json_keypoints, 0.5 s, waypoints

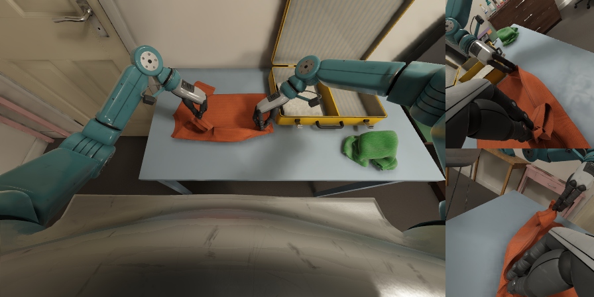R 448 -153 62, -28 -1 -96, -4 100 0, 0, tips 12 39 125, 21 51 126, 4 53 126. L 467 96 103, -5 0 -100, -4 100 0, 0, tips 15 -44 125, 23 -52 126, 7 -45 124. Base. Head 1 66. Camera 129 0 554, 41 0 -91, 1 -100 0
{"right": {"points": [481.9, -151.6, 176.8, 448.2, -162.6, 61.8, 447.4, -142.6, 61.8], "thumb": [12.0, 39.3, 125.2], "index": [21.1, 50.8, 125.8], "middle": [4.1, 52.8, 126.3]}, "left": {"points": [473.5, 95.9, 222.6, 466.8, 106.2, 102.8, 467.7, 86.2, 102.8], "thumb": [14.8, -44.3, 125.2], "index": [23.3, -52.3, 126.2], "middle": [6.7, -45.1, 123.9]}, "base": [0.0, 0.0, 0.000], "head": [0.011, 1.151]}

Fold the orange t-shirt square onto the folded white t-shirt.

{"right": {"points": [518.6, -152.4, 146.8, 465.0, -165.1, 39.8, 464.2, -145.1, 39.7], "thumb": [17.8, 67.0, 113.2], "index": [19.2, 34.3, 118.2], "middle": [4.4, 42.0, 120.7]}, "left": {"points": [513.5, 103.1, 178.0, 498.0, 112.1, 58.9, 498.9, 92.1, 58.9], "thumb": [19.6, -79.7, 107.7], "index": [18.3, -29.4, 114.6], "middle": [5.1, -38.0, 119.7]}, "base": [0.0, -0.2, 0.000]}
